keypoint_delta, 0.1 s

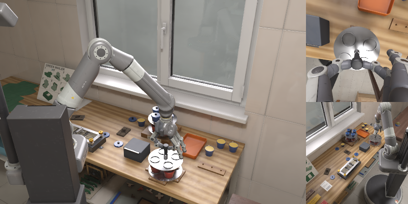R 63 938 1215, 1 100 -1, 93 -1 -37, 22, tips 0 -24 157, 30 94 177, 0 21 159, -30 95 176. Base. Camera 1098, 0 48 88, 100 0 0

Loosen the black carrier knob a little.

R500500501511500485487501519t500520488i500500500m500467479r500500500 B500500500
